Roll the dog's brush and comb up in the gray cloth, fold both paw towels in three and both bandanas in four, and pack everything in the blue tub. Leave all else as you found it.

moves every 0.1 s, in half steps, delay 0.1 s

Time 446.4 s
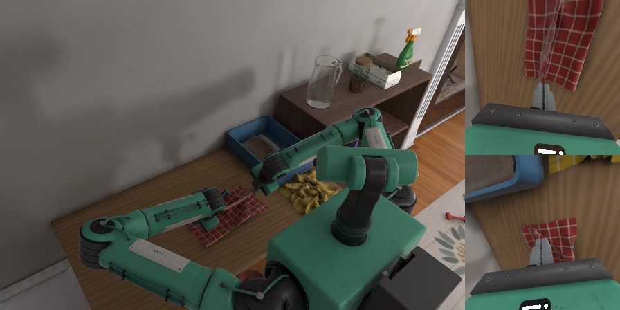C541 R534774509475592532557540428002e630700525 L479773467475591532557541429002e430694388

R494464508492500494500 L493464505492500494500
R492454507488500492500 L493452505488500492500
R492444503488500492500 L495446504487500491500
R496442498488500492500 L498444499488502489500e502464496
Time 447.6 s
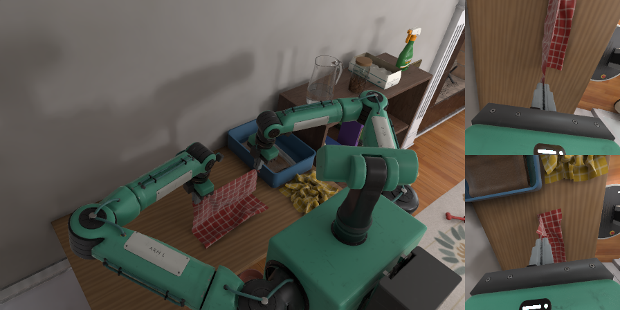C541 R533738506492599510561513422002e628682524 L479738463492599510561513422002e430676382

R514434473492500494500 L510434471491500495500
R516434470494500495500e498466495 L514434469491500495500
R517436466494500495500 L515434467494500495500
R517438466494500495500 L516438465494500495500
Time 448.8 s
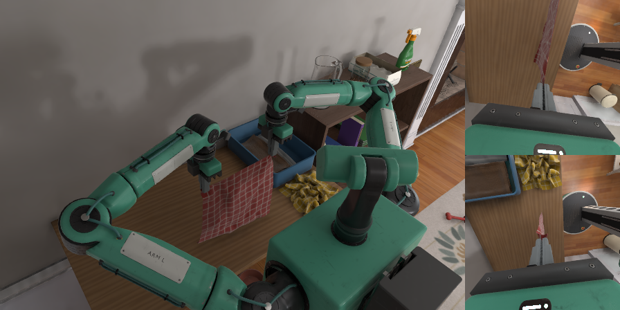C541 R542708490503600497562496422002e627668521 L488707447502600497562496421002e431662375

R505496496 L503496495
hold
hold
hold
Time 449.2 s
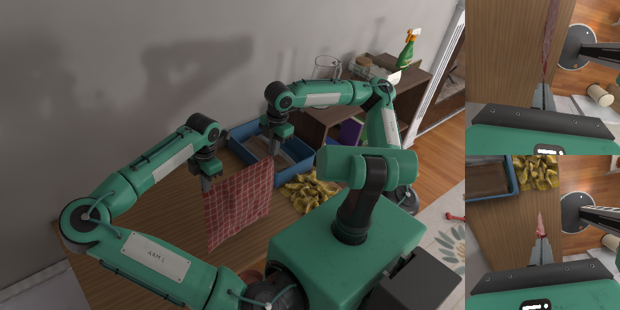C541 R543708490503600495562495422002e628668521 L488707446503600495562494422002e431662375

hold
hold
hold
hold
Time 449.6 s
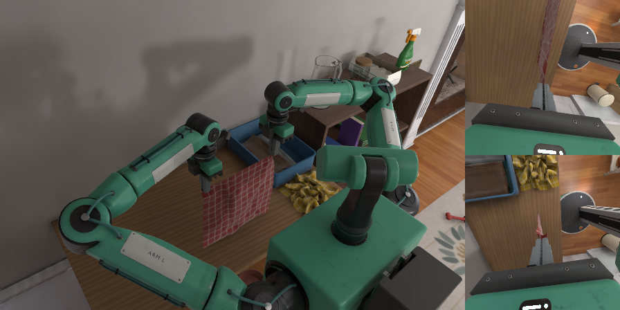C541 R543708490503600495562495422002e628668521 L488707446503600495562495422002e431662375

hold
hold
hold
hold
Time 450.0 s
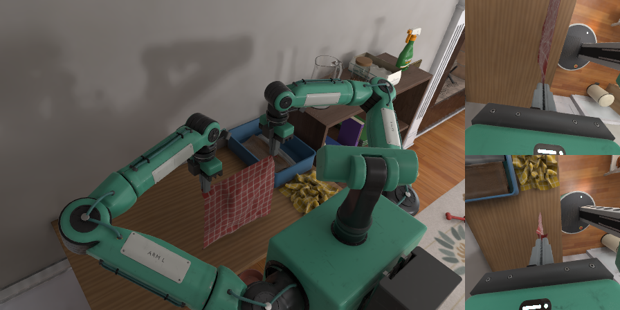C541 R543708490503600495562495422002e628668521 L488707446503600495562495422002e431662375

hold
R501502498 L499502497
R497506501498500499500 L497506501499502497500
R495510504497500496500 L495510504497502496500
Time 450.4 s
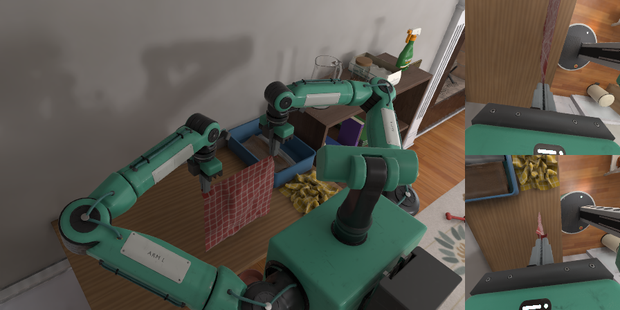C541 R543708490503600495562495422002e628668521 L488707446503600495562495422002e431662375

R492512507496500495500e487504503 L491512509496500495500
R490512511496500495500e487502503 L487512511495500497500
R489510512496500495500 L489512512495500497500
R487510516496500495500 L488510514496500495500
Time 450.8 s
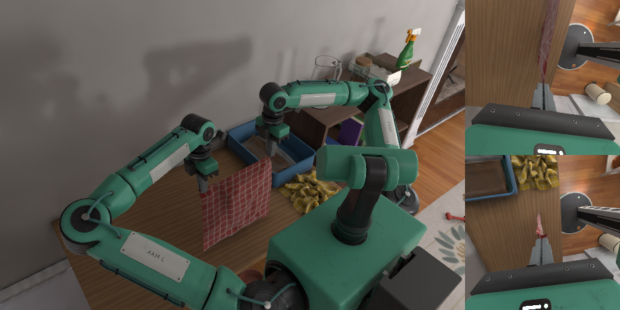C541 R541711492506599492562490422002e626669521 L486710449506599492561490422002e431664376

R486510518496500495500 L486510518496500495500
R483508520496500495500 L483508520495500497500
R482506522495500497500 L482508522495500497500
R481508524495500497500 L481508524496500495500
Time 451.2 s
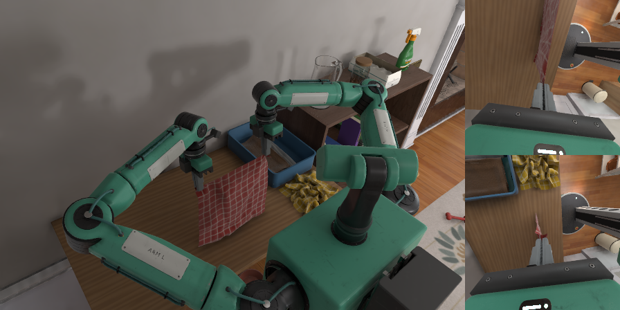C541 R537713496510599488561485422002e622670522 L482712453509599488561485422002e431667379

R483508525496500495500 L481508524497500496500
R481508524 L481508524496500498500
R481508524498500499500 L481508524e508504520
R480510526498500499500e478504500 L480510526498500499500e508504520
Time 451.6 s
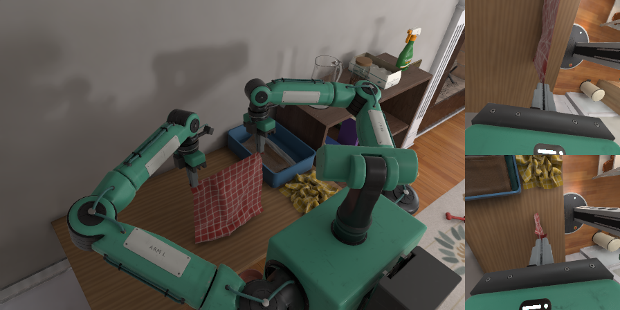C541 R533715501512598485561481423002e618672523 L479714458512598486561481423002e431669382

R480512526498500499500 L480510526498500499500
R480512526 L479512527
R479514527 L479514527
R479516527500500500500 L479518527
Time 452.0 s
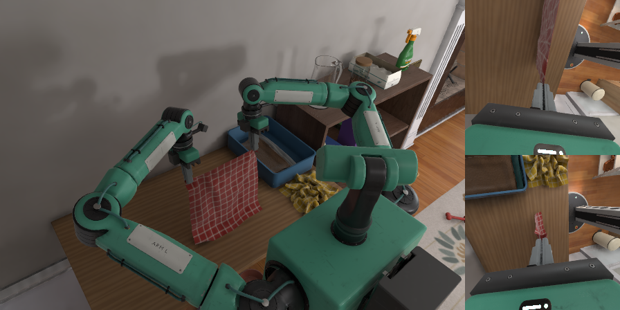C541 R528718508512598484561480423002e614673523 L473717465513598484560480423002e433670386

R477518527 L479520527500500500500
R477522527 L479522527
R477524527 L479524527502500501500
R479528527502500501500 L479528527e507510517
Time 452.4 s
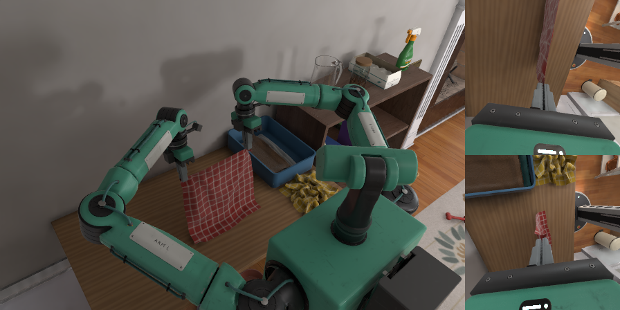C541 R523723514513598484561479423002e609676523 L469722471513598484560479423002e434673390

R479530527504500502500 L479530527504500502500
R479534527e476510499 L479532527
R478536529504500502500 L477536527504500502500
R476536528504500502500 L477538527503500504500
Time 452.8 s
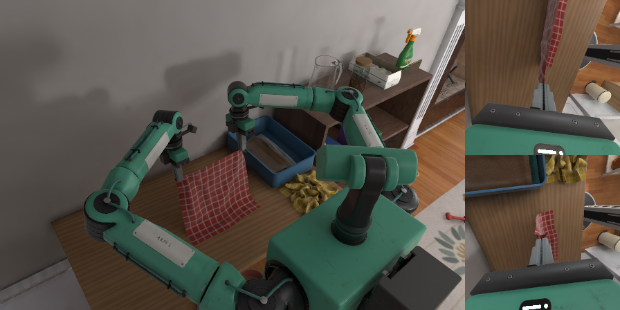C541 R519730520512598485561481423002e605679523 L464729477512598485561481423002e435676394

R477536527504500502500 L479538527503500504500
R476538528504500505500 L477538531504500502500
R476538530 L476538533505500503500
R475538532504500502500 L475538532505500503500
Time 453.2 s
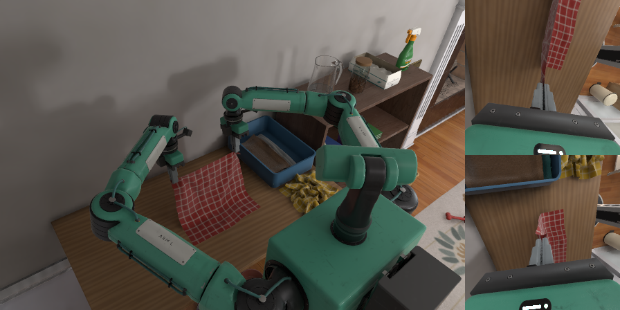C541 R514737526510599487561483423002e601682523 L459736483511599487561483422002e436681398

R474538534505500503500 L475538532504500505500
R476538530504500505500 L476538530504500505500e516518526
R480538526504500505500 L482538527504500505500e515518523
R486536518505500503500 L485534520505500503500e510520516
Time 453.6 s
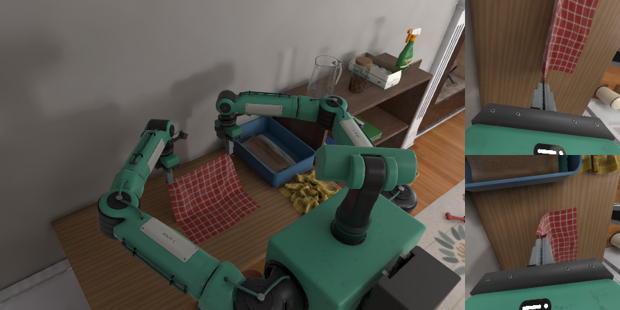C541 R508747534508599489562487422002e595687522 L453746491508599490561487422002e439685403

R491534509505500503500 L492534512505500503500e506518510
R496530503508500506500 L497532501508500506500e498514499
R502528496511500510500 L503530495512500508500
R509526491514500512500 L508526488513500509500
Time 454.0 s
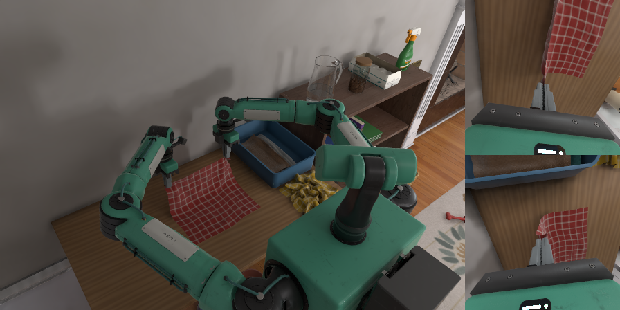C541 R506754536506600493562491422002e594691522 L451753493505600494561492422002e439688404

R513524484514500512500 L513524484513500509500
R515522480514500512500e533502506 L515522480515500510500
R516520477515500510500 L516520477515500510500
R523516469515500510500 L521516468514500512500
